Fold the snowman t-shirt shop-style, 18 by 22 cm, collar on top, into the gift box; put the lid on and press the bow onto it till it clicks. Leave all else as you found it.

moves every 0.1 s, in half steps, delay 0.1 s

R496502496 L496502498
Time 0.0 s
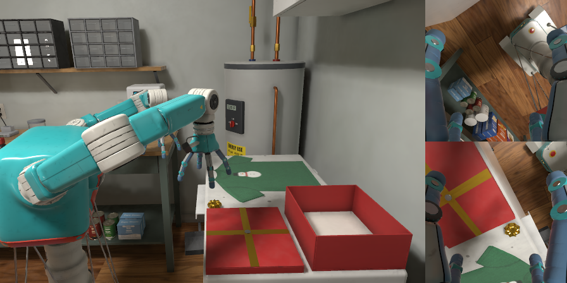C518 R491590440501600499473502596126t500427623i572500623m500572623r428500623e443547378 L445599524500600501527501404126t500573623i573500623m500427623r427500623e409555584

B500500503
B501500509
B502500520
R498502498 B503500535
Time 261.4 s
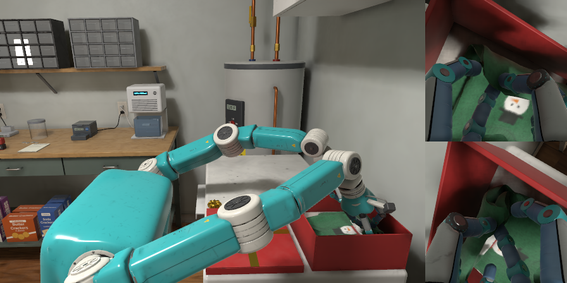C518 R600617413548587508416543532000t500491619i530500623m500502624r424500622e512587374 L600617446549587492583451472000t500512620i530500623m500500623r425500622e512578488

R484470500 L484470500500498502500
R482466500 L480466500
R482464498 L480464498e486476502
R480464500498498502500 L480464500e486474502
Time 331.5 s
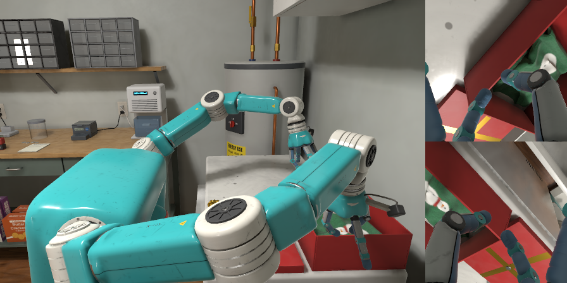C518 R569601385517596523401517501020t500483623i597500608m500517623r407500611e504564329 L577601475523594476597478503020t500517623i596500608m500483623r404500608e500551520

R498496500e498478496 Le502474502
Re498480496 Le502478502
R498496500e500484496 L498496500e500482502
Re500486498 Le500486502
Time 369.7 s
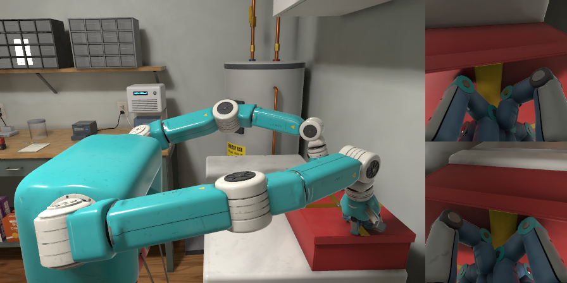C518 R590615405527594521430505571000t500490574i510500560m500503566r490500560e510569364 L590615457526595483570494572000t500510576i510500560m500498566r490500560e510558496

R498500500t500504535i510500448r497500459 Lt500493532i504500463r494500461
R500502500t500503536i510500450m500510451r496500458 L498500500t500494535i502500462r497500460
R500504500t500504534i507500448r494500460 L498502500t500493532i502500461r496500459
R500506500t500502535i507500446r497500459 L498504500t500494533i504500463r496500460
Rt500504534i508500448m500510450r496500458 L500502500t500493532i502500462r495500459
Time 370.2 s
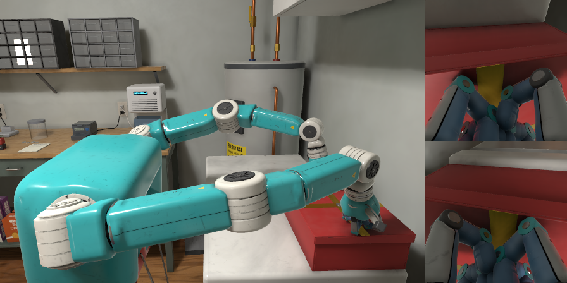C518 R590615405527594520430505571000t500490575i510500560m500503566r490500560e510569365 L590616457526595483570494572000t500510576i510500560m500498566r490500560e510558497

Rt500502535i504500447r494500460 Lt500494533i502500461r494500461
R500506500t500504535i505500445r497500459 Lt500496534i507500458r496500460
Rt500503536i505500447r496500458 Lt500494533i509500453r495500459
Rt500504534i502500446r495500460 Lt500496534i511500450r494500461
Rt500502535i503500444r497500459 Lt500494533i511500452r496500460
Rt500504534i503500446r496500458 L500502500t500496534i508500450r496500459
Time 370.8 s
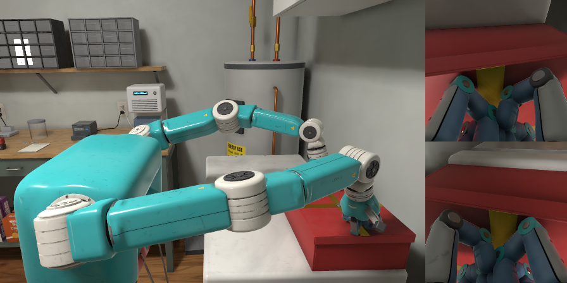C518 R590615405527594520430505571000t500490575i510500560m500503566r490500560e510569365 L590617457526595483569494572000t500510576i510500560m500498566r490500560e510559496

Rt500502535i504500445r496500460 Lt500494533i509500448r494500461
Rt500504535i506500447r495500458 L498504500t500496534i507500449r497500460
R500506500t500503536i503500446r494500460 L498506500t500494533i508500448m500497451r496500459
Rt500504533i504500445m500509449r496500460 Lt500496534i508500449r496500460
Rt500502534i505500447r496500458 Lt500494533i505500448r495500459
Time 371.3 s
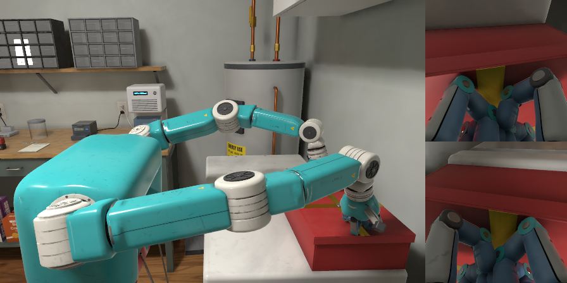C518 R590615405527594520429505571000t500490575i510500560m500503566r490500560e510569365 L590617457526595484569494572000t500510576i510500560m500498566r490500560e510559496

Rt500504534i503500446r494500460 Lt500496534i505500446r494500461
Rt500502535i504500445r497500460 Lt500494533i506500448r496500460
Rt500504535i505500447r496500458 Lt500496534i503500447r495500459
Rt500503535i502500446r494500460 L500506500t500494533i504500445r494500461
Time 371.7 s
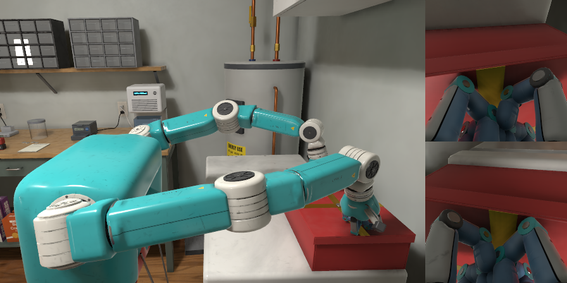C518 R590615405527594520430505571000t500490575i510500560m500503566r490500560e510569365 L590617457526595484569494572000t500510576i510500560m500498566r490500560e510559496

R500508500t500504533i504500445m500508449r497500460 L500508500t500496534i505500447r496500460
Rt500502534i503500447r496500458 Lt500494533i502500447r496500459
Rt500504533i504500445r496500460 Lt500493532i504500445r494500461
R502510500t500502535i506500447r495500459 L500510500t500494533i503500447r497500460
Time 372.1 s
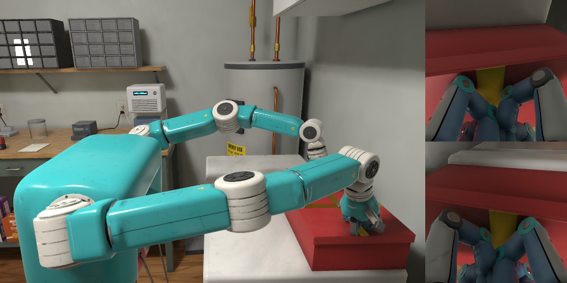C518 R590615405527594520429505571000t500490575i510500560m500503566r490500560e510569365 L590617457526595484569494572000t500510576i510500560m500498566r490500560e510559496

Rt500504534i503500446r494500461 Lt500493532i504500446r496500459
Rt500503535i504500445r496500460 Lt500494534i506500447r496500461
Rt500505534i505500447r496500459 Lt500493532i503500447r495500459
Rt500502534i503500446m500507449r494500461 Lt500494534i504500445r494500461
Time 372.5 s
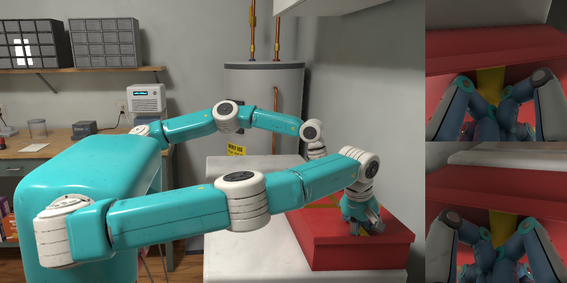C518 R590615405527594520430505571000t500490576i510500560m500503566r490500560e510570365 L590617457525595484569494572000t500510576i510500560m500498566r490500560e510559496

Rt500505533i504500445r497500460 Lt500493532i505500447r496500460
R500496500t500503535i505500447r496500459 L500496500t500494534i503500447m500497450r495500459
R498472500t500504534i502500446r494500461 L496472500t500493532i504500445r494500461
R487448495500496498500t500502534i504500445r497500460 L479444506498506498500t500494534i505500447r496500460
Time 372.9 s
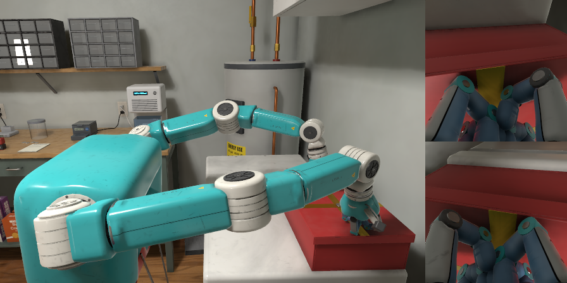C518 R590614405526594520429504571000t500490576i510500560m500502566r490500560e510569365 L590615457525595484570494572000t500510576i510500560m500498566r490500560e510558496

R464432486498492500500t500505533i502500456r496500459 L447422516496518498500t500493532i501500456r496500459
R445436474496490502500t500503535i503500459r496500460e489446421 L422430524496528500500t500494534i502500459r494500461
R438452468494488503500t500504534i505500462r495500459 L407454530498532500500t500496534i502500462r497500460e454436592
R438468468494490505500t500502534i502500462m500506449r494500461 L401480533498534502500t500494534i503500461r496500459
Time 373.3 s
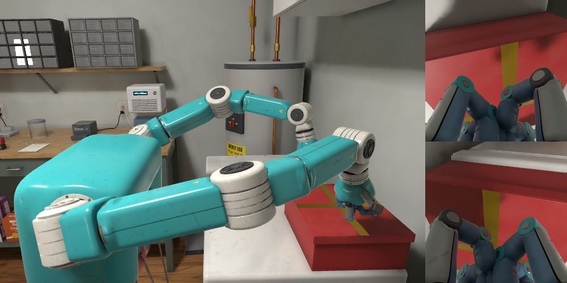C518 R580602400524595519425506565000t500490576i510500560m500502566r490500560e508558350 L575602462522595478581495558000t500510576i510500560m500498566r490500560e502544513

R442476470496490504500t500505533i503500461r496500460 L399496533498536502500t500496534i505500463r496500461
R447478472496490504500t500503534i504500463r496500459 L401504533498538502500t500494534i502500463r495500459
R449482471496492504500t500505533i502500462r494500461 L401508531498540502500t500496534i503500461r494500461
R451486473496492504500t500502533i503500461r497500460 L401512531498540502500t500494534i504500463r496500460
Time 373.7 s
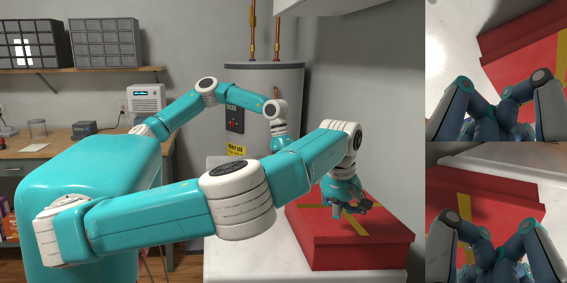C518 R569598394520596517420506560000t500490577i510500560m500502566r490500560e504554337 L554602469514595471594496534000t500510576i510500560m500498566r490500560e492540531

R455488475496492502500t500505532i504500463r496500459 L403514529498538502500t500496534i502500463r495500459
R457490478496492502500t500503534i501500462r494500461 L404516528498538504500t500494534i503500461r494500461
R459490478496494502500t500504534i502500461r497500460 L408520528498538504500t500496534i504500463r497500460e459510551
R460492480498494502500t500502534i502500463r496500459 L413528530498540502500t500494534i502500463r496500459e461512546
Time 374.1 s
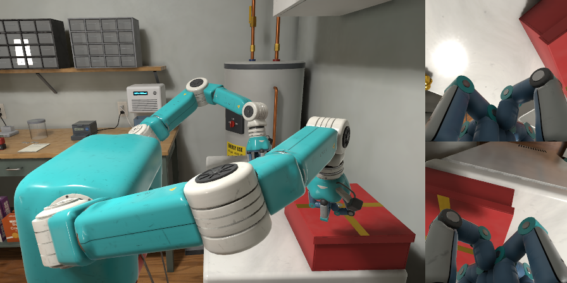C518 R560596389518597516417506556000t500490577i510500560m500502566r490500560e500552328 L533606475503594467600498506000t500510576i510500560m500498566r490500560e482542545

R462492482498494502500t500504532i503500461r496500461 L416534527498540502500t500496534i503500461r494500461
R466494484496494504500t500505531i505500463r495500459 L416538523498538502500t500494534i504500463r497500460
R470496487496494502500t500504533i502500463r494500461 L415542517498538502500t500496534i502500463r496500459
R473496489498494502500t500502533i503500461m500505449r496500460e486490483 L417542511498534502500t500494534i503500461r496500461
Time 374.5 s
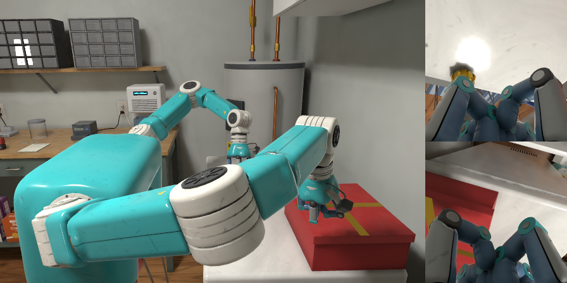C518 R552595385515598515415506552000t500490577i510500560m500502566r490500560e497550323 L515615480492594466597499476000t500510576i510500560m500498566r490500560e475547553

R477496490t500504532i504500463r496500459 L422540502500526502500t500496534i504500463r495500459
R481496494t500505532i502500463r494500461 L433534495500518500500t500494534i502500463r494500461
R488498497498498500500t500506528i503500461r496500460 L449528493500514500500t500496534i503500461r496500461
R492498499t500501508i504500463r496500459 L467518495500508502500t500494534i504500463r496500459
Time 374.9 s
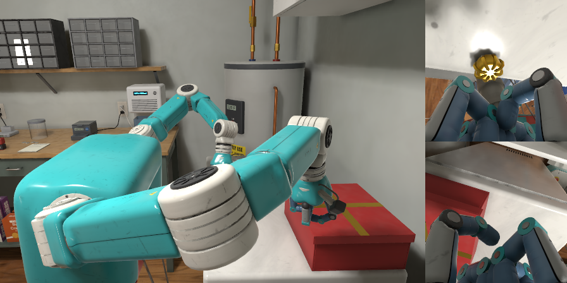C518 R548595383514598514414505550000t500495607i510500560m500502565r490500560e495549320 L500623480487594467592500461000t500510576i510500560m500498566r490500560e472549557

Rt500497506i502500463r494500461 L486506498t500496534i502500463r494500461
Rt500501503i503500461r497500461 Lt500494534i503500461r497500460
Ri504500463r496500459 Lt500496534i504500463r496500459
Ri502500463r496500461 Lt500494534i502500463r494500461
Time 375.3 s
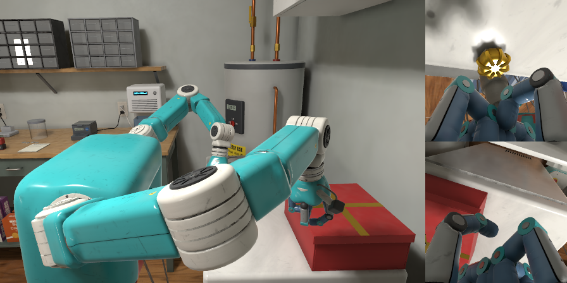C518 R548595383514598514413505550000t500495612i510500560m500502565r490500560e495549320 L498624479485593467592500460000t500510576i510500560m500498566r490500560e472550557

Rt500502500i503500461r495500460 L498498500t500489516i500500462m500506466r496500461
Rt500502500i504500463r494500462 Lt500493500i499500462m500507484r497500460
Rt500502500i502500463r496500461 Lt500496502i498500461m500501501r498500460
Ri503500462r495500460 Lt500502507i497500461r499500460
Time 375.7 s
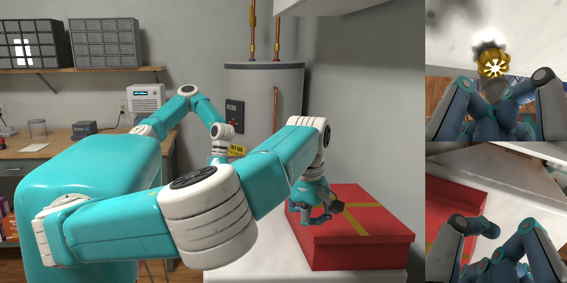C518 R548595383514598514413505550000t500497612i510500560m500502565r490500560e495549320 L498624479485593467592501460000t500511574i510500560m500498565r490500560e472550557

Rt500501501i504500463r494500461 Lm500500502
Ri502500463r497500461 Lt500502508i496500461m500500503r500500460
Rt500501500i503500462r496500459 Lt500503508
Rt500499501i504500463r494500461 Lt500504509
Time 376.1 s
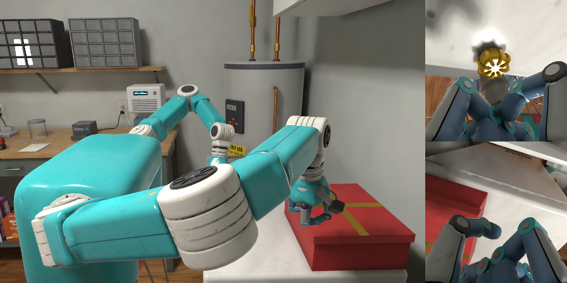C518 R548595384514598514413505550000t500498613i510500560m500503565r490500560e495549320 L498624479485593467592501460003t500514582i510500559m500498565r490500559e472550557

Ri502500463r497500461 Lt500505508i495500461m500500504r501500460
Ri503500462r496500459 Lt500506508
Ri504500463r496500461 Lt500506508
Ri502500463r495500460 Lt500504507r501500459
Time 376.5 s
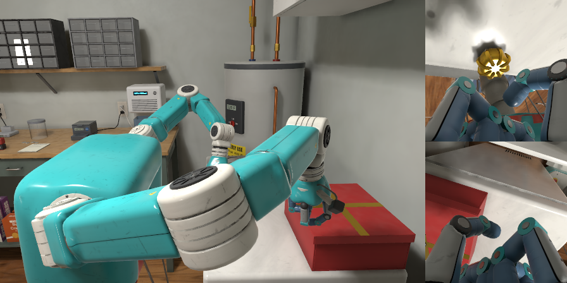C518 R548595384514598514413505550000t500497614i510500560m500503565r490500560e495549320 L498624479485593467592501460009t500521593i510500559m500498565r490500559e472550557

Ri503500462r494500462 Lt500503507i494500461r502500459
Ri504500463r496500461 Lt500503507i489500464m500501508r507500462
Ri502500463r495500460 Lt500511516i474500482m500500529r526500478
Ri503500462r494500462 Lt500526522i469500523m500475555r533500517
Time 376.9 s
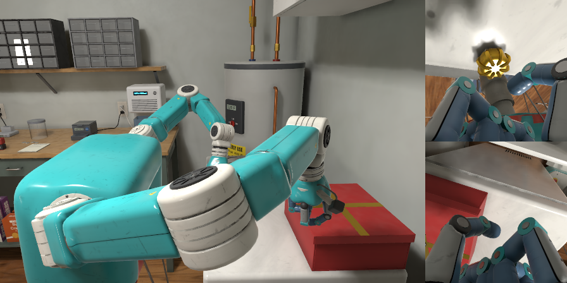C518 R548595384514598514413505550000t500497614i510500560m500503565r490500560e495549320 L498624479485593467592501460015t500526605i510500560m500498565r490500560e472550557

Ri504500463r497500461 Lt500540519i501500561m500440560r506500557
Ri502500463m500504449r496500460 Lt500535510i555500565m500431555r454500567
Ri503500462r494500462 Lt500524501i588500536m500440516r410500536
Ri504500464r497500461 Lt500511499m500470497r410500504
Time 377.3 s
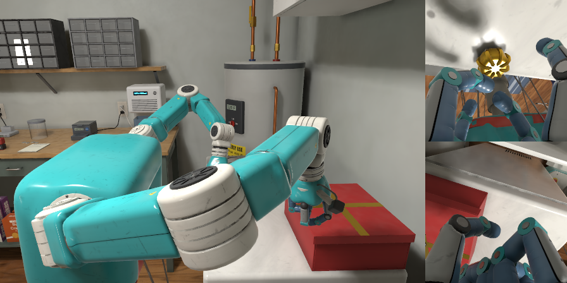C518 R548595384514598514413505550000t500497614i510500560m500502565r490500560e495549320 L498624479485593467592501460116t500568624i551500629m500439626r457500629e472550557

Ri502500463r496500459 Li545500480r447500481
Ri503500462r496500461
Ri504500464r495500460 Lt500500499i496500503m500503500
Ri502500463r494500462 Lt500495502i494500505m500508503
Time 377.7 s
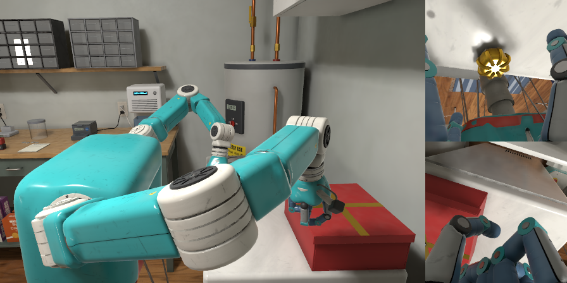C518 R548595383514598514413505550000t500497614i510500560m500502565r490500560e495549320 L498624479485593467592501460126t500573623i591500613m500428623r406500611e472550557

Ri503500462r496500461 Lt500494502i493500505m500509503
Ri504500464r496500460 Lt500494502i492500505m500509503
Ri502500463r494500462 Lt500497500i492500505m500505501
Ri503500462r497500461 Lt500498500i492500505m500504500
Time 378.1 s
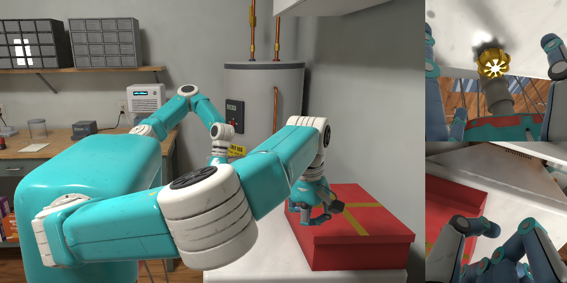C518 R548595383514598514413505550000t500497614i510500560m500502565r490500560e495549320 L498624479485593467592501460114t500566625i582500620m500438626r406500610e472550557

Ri504500464r496500460 Lt500497500i492500504
Ri502500463r494500462 Lt500496501i492500504m500503500
Ri503500462r497500461 Lt500496501i492500504m500504500
Ri504500464r496500460 Lt500496500i492500503m500504500
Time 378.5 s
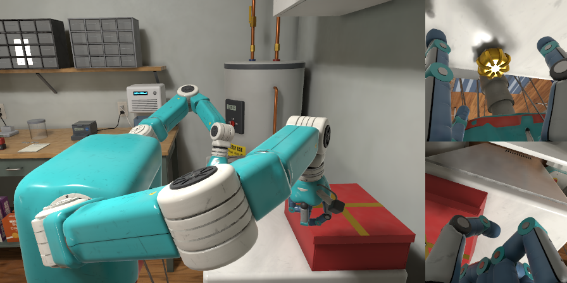C518 R548595383514598514413505550000t500497614i510500560m500502565r490500560e495549320 L498624479485593467592501460107t500562626i570500625m500442626r406500610e472550557

Ri502500463r496500461 Lt500497500i491500503m500504500
Ri503500462r495500460 Lt500497500i491500503m500504500
Ri504500464r494500462 Lt500496500i491500502m500504500
Ri502500463r496500461 Li491500502
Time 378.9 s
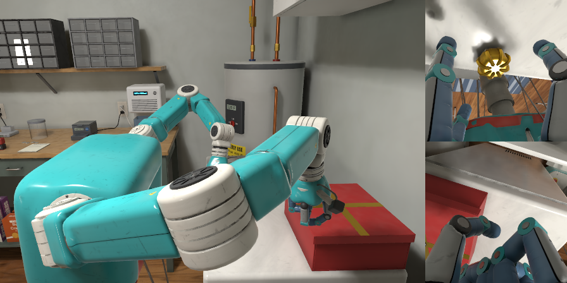C518 R548595383514598514413505550000t500497614i510500560m500502565r490500560e495549320 L498624479485593467592501460098t500558626i560500629m500447626r406500610e472550557

Ri503500462r496500460 Li491500502m500503500
Ri504500464r494500462 Lt500497500i491500501m500503500
Ri502500463r497500461 Li491500501
Ri503500462r496500460 Lt500497500i491500501m500502500
